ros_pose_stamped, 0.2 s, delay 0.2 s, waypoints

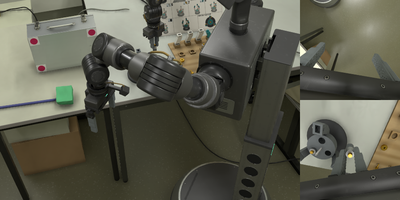R 543 -340 151, -1 0 -100, -39 -92 0, 19. L 359 455 483, 0 0 -100, 0 100 0, 110. Base. Camera -198 1213 1494, 31 -63 -71, -91 -42 -3
right_pose: {position: {x: 0.5429, y: -0.3404, z: 0.1509}, orientation: {x: -0.980, y: 0.198, z: 0.006, w: 0.001}}
right_gripper: {position: 0.0186}
left_pose: {position: {x: 0.3592, y: 0.4552, z: 0.4831}, orientation: {x: 0.000, y: -1.000, z: 0.000, w: 0.000}}
left_gripper: {position: 0.1100}
base: {forward: 0.0000, left: 0.0000, turn_left: 0.000}

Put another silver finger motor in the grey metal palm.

right_pose: {position: {x: 0.5917, y: -0.2792, z: 0.1509}, orientation: {x: -0.912, y: 0.410, z: 0.006, w: 0.002}}
right_gripper: {position: 0.0000}
left_pose: {position: {x: 0.3589, y: 0.4553, z: 0.4833}, orientation: {x: 0.000, y: -1.000, z: 0.000, w: 0.000}}
base: {forward: 0.0003, left: 0.0000, turn_left: 0.001}
